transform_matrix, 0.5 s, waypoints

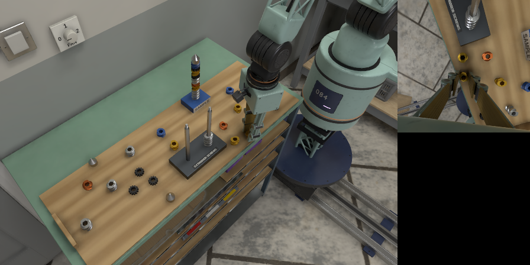R 584 -55 37, -1 0 -100, -46 -89 0, 29. Camera 1145 269 858, -42 -43 -80, -72 69 0
matrix: 0.889 -0.457 -0.006 0.584 -0.457 -0.889 0.001 -0.055 -0.006 0.002 -1.000 0.037; gripper: 0.029

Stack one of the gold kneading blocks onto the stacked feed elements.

matrix: 0.895 -0.446 -0.006 0.586 -0.446 -0.895 -0.002 -0.055 -0.004 0.004 -1.000 0.056; gripper: 0.022
